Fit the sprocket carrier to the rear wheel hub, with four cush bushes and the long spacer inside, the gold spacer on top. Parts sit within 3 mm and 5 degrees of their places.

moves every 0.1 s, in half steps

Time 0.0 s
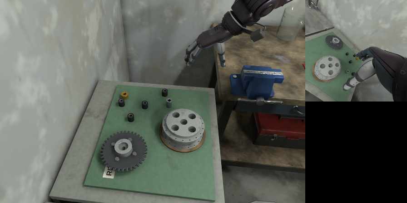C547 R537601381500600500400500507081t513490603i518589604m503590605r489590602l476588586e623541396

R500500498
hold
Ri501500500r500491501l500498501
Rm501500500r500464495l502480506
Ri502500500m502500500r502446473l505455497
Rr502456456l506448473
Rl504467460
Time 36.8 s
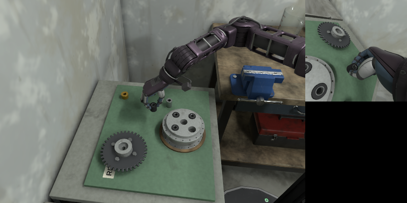C547 R501647382499600500402499480017t513524604i520553605m505553605r492534548l482534544e577603428

R594476436500464498500t501521493r499501499l500501499
R590480436500464498500
R590486436498462498500
R587494437498464498500
R569510451498472498500
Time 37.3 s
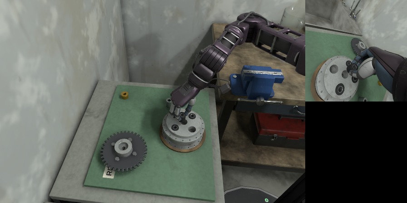C547 R524643366500600500413500450017t513524604i519553605m505553605r491535547l482535543e584602432

R549522464500480500500
R525518481500490500500t501521492r500501500
hold
hold
R500500498
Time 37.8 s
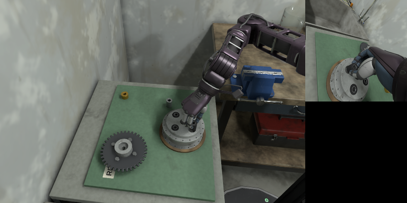C547 R531646362500600500418500443016t513524604i519553605m505553605r491536547l482535543e585604432

hold
hold
R501502496
R501506496498500502500
R503510496
R502512498500500502500
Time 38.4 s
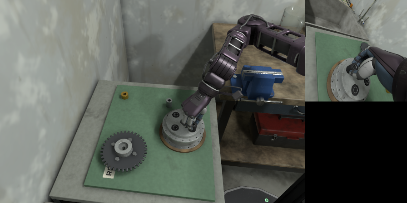C547 R531648361499600499418499443016t513524604i520553605m505553605r491536547l482535543e586604432

R500512498
R500514498
R502516498
R500518498
R500516498
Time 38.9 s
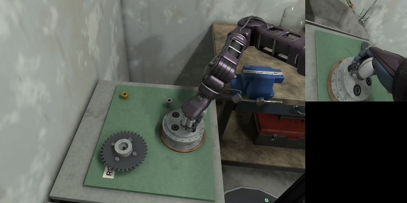C547 R531650361498600499418498443016t512524604i519553605m505553605r491536547l482535543e586606432

hold
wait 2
R500506498t500511497i499495498m500494497
R500502498t500501500i500500501m500499500
R500500500t500498500i500502500m500502500
R502496500t500496500i500504500m500504500
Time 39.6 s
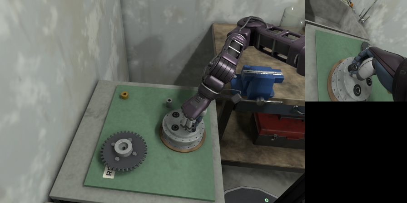C547 R531650361498600499418498443019t512522604i520554606m505554605r491536547l482535543e586606432

R502488498t500491500i500510499m500510500r500500501l500500501
R500478498500500498500i500511499m500511499r500499504l501498502e498482502
R504474501t500495500i500507500m500507500r500499503l500498504
R510476503502498498500r500499505l500499503
R521486511i500499500m501499500r500499504l500500502
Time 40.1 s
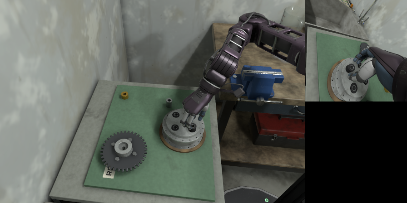C547 R532645362500600500419500442038t512514604i520565605m505565605r492534552l482533547e586603433

R528498516i500499500m501499500r500499504l500500501
R520510513r500500502l500500501
R510516503r500500502l500500501
R500518498r500500501l501500501
R498518498l501500501
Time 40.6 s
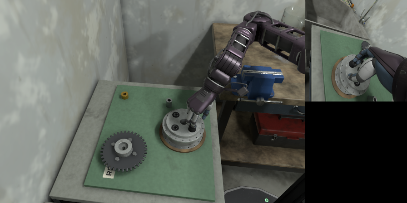C547 R535647365499600500419499442036t512514604i519563605m506563604r492534555l482533548e591603435

R500522498l500500501
R500528500l500500502
R500532500i501501501m500501502
R502534500i501501501m500501502
R502538502
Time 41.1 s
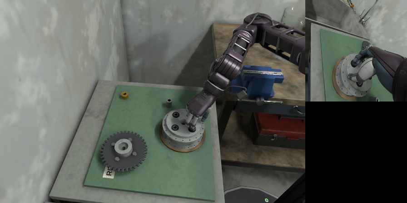C547 R535650364498600499419498442036t512514604i519563605m505563604r492534556l482533550e592604435

R502536500i501502501m500503502
R500528500m499503502
R502528500i501503501
Rm499504503
Ri502504501
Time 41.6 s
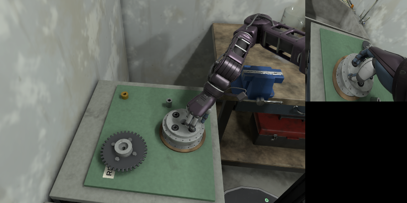C547 R535651364496600499419496442036t512514604i519562605m505562604r492534556l482533550e592605435

R500524500t501501500i501502501m500502502
R500512500m500503502
R497498504i502503501
R489484521m500503502
R474474545503502496500i501501500
